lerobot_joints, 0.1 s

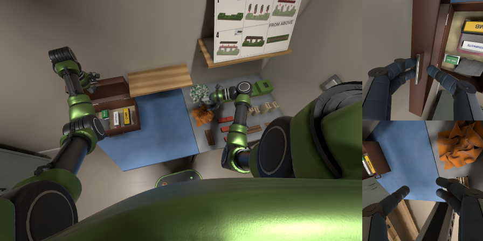R joints 29 5 91 71 -105 90, 489 -257 251, 13 48 -87, -22 -84 -50, 46, tips 0 -32 145, 12 31 147, -12 31 147. L joints 11 40 64 -2 -115 -12, 730 340 341, 48 0 -88, -88 0 -48, 17, tips 0 16 143, 12 -18 145, -12 -18 145. Torso joints 844. Base. Camera 94 -14 1027, 40 -10 -91, -24 -97 0
{"right_j1.pos": 29.4, "right_j2.pos": 4.9, "right_j3.pos": 90.6, "right_j4.pos": 70.5, "right_j5.pos": -105.3, "right_j6.pos": 89.9, "right_grip.pos": 37, "right_thumb_x.pos": 0.0, "right_thumb_y.pos": -32.1, "right_thumb_z.pos": 145.3, "right_index_x.pos": 11.5, "right_index_y.pos": 31.5, "right_index_z.pos": 146.9, "right_middle_x.pos": -11.5, "right_middle_y.pos": 31.4, "right_middle_z.pos": 146.9, "left_j1.pos": 11.2, "left_j2.pos": 40.4, "left_j3.pos": 63.8, "left_j4.pos": -2.4, "left_j5.pos": -115.1, "left_j6.pos": -12.0, "left_grip.pos": 13, "left_thumb_x.pos": 0.0, "left_thumb_y.pos": 15.9, "left_thumb_z.pos": 143.2, "left_index_x.pos": 11.5, "left_index_y.pos": -17.9, "left_index_z.pos": 145.0, "left_middle_x.pos": -11.5, "left_middle_y.pos": -17.7, "left_middle_z.pos": 145.4, "t1.pos": 844.5, "forward.pos": 0.0, "left.pos": 0.0, "turn_left.pos": 0.0}

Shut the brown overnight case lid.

{"right_j1.pos": 29.4, "right_j2.pos": 4.9, "right_j3.pos": 90.5, "right_j4.pos": 70.5, "right_j5.pos": -105.3, "right_j6.pos": 89.9, "right_grip.pos": 37, "right_thumb_x.pos": 0.0, "right_thumb_y.pos": -31.5, "right_thumb_z.pos": 145.3, "right_index_x.pos": 11.5, "right_index_y.pos": 31.0, "right_index_z.pos": 146.9, "right_middle_x.pos": -11.5, "right_middle_y.pos": 31.0, "right_middle_z.pos": 146.9, "left_j1.pos": 11.3, "left_j2.pos": 38.4, "left_j3.pos": 67.4, "left_j4.pos": -2.5, "left_j5.pos": -115.6, "left_j6.pos": -12.2, "left_grip.pos": 9, "left_thumb_x.pos": 0.0, "left_thumb_y.pos": 12.9, "left_thumb_z.pos": 143.2, "left_index_x.pos": 11.5, "left_index_y.pos": -14.9, "left_index_z.pos": 145.0, "left_middle_x.pos": -11.5, "left_middle_y.pos": -13.7, "left_middle_z.pos": 145.4, "t1.pos": 844.5, "forward.pos": 0.0, "left.pos": 0.0, "turn_left.pos": 0.0}
